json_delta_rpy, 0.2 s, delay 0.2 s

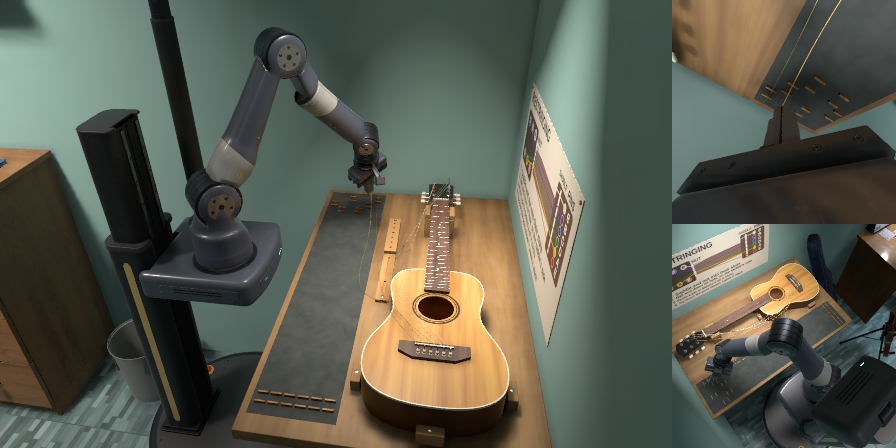R 382 368 75, -2 43 -90, -65 -69 -31, 1. Base. Camera 569 -975 816, -18 82 -54, 98 19 -4

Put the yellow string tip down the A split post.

{"arm": {"position": {"x": 21.1, "y": 2.8, "z": 8.2}, "rotation": {"roll": -4.0, "pitch": -6.6, "yaw": 9.2}, "grip": 0.00}}
